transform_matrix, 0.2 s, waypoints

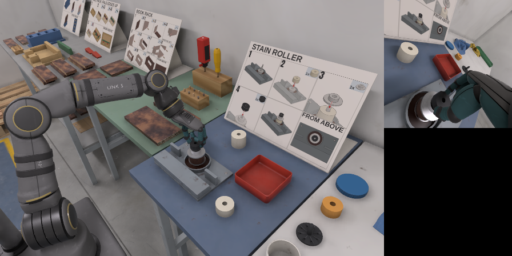R 488 -40 97, 0 0 -100, 35 -94 0, 17, tips 14 18 104, 13 58 105, 5 37 60. Base. Camera 119 -555 630, 46 65 -60, 77 -63 -9
matrix: 0.935 0.355 -0.003 0.488 0.355 -0.935 -0.001 -0.040 -0.003 0.000 -1.000 0.097; gripper: 0.017; thumb: 0.014 0.018 0.104; index: 0.013 0.058 0.105; middle: 0.005 0.037 0.060
base: 0.000 0.000 0.000

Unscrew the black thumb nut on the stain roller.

matrix: 0.612 0.791 -0.002 0.489 0.791 -0.612 -0.003 -0.039 -0.003 0.000 -1.000 0.095; gripper: 0.002; thumb: 0.014 0.035 0.100; index: 0.015 0.044 0.101; middle: 0.005 0.037 0.058
